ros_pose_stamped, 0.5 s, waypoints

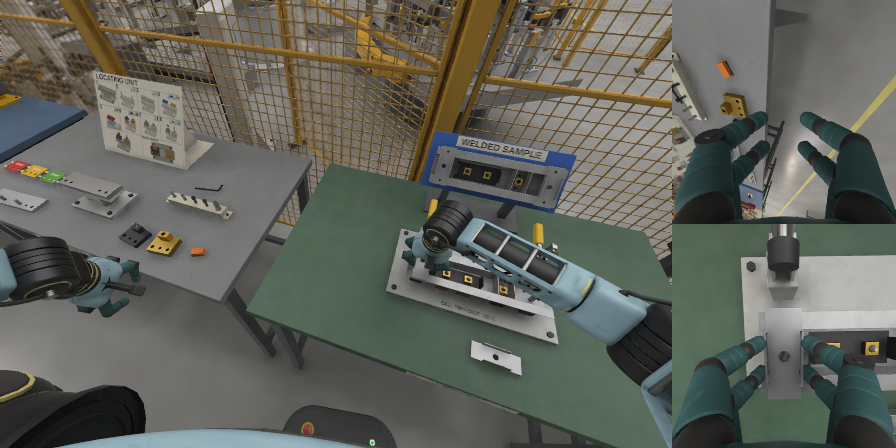R 521 -157 920, 28 -6 -96, -19 -98 1, 34, tips 19 -25 130, 19 25 131, -19 25 131, -19 -25 131. L 302 501 990, 27 30 -92, -96 4 -27, 32, tips 19 24 131, 19 -24 131, -19 -24 131, -19 24 131. Base. Camera 129 13 1506, 62 10 -78, 15 -99 0
right_pose: {position: {x: 0.5214, y: -0.1566, z: 0.9202}, orientation: {x: 0.985, y: -0.093, z: 0.142, w: 0.019}}
right_gripper: {position: 0.0341}
right_thumb: {thumb_x: 0.0187, thumb_y: -0.0251, thumb_z: 0.1303}
right_index: {index_x: 0.0186, index_y: 0.0252, index_z: 0.1307}
right_middle: {middle_x: -0.0186, middle_y: 0.0253, middle_z: 0.1309}
right_ring: {ring_x: -0.0186, ring_y: -0.0249, ring_z: 0.1307}
left_pose: {position: {x: 0.3020, y: 0.5010, z: 0.9897}, orientation: {x: -0.692, y: 0.692, z: 0.013, w: 0.206}}
left_gripper: {position: 0.0322}
left_thumb: {thumb_x: 0.0186, thumb_y: 0.0240, thumb_z: 0.1308}
left_index: {index_x: 0.0186, index_y: -0.0243, index_z: 0.1309}
left_middle: {middle_x: -0.0186, middle_y: -0.0237, middle_z: 0.1312}
left_ring: {ring_x: -0.0186, ring_y: 0.0238, ring_z: 0.1309}
base: {forward: 0.0000, left: 0.0000, turn_left: 0.000}

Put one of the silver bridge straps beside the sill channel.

right_pose: {position: {x: 0.5230, y: -0.1570, z: 0.9106}, orientation: {x: 0.989, y: -0.093, z: 0.112, w: 0.015}}
right_gripper: {position: 0.0185}
right_thumb: {thumb_x: 0.0187, thumb_y: -0.0119, thumb_z: 0.1263}
right_index: {index_x: 0.0186, index_y: 0.0032, index_z: 0.1227}
right_middle: {middle_x: -0.0186, middle_y: 0.0023, middle_z: 0.1229}
right_ring: {ring_x: -0.0186, ring_y: -0.0028, ring_z: 0.1227}
left_pose: {position: {x: 0.3019, y: 0.5012, z: 0.9897}, orientation: {x: -0.691, y: 0.692, z: 0.013, w: 0.206}}
left_index: {index_x: 0.0186, index_y: -0.0244, index_z: 0.1308}
left_middle: {middle_x: -0.0186, middle_y: -0.0231, middle_z: 0.1306}
left_ring: {ring_x: -0.0186, ring_y: 0.0236, ring_z: 0.1304}
